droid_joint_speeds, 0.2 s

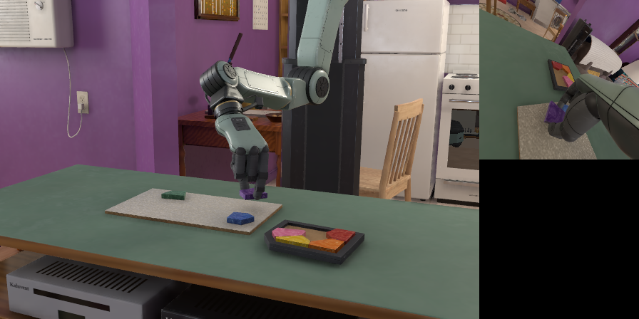R joints 43 12 91 35 -87 -65, 523 -238 61, 1 1 -100, 90 43 1, 24, tips 20 26 149, 19 86 150, 8 53 77, -13 50 68. Torso joints 748. Base. Camera 1691 -251 389, -98 -1 -22, -1 100 0

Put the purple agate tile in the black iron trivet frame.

[-0.32, -0.30, 0.43, -0.57, 0.70, 1.43, 0.92, 0.000, 0.000, 0.000, 0.000, 0.000, 0.000, 0.000, 0.000, 0.000, -0.005, 0.009, -0.003, 0.000, 0.000, 0.000, 0.00]
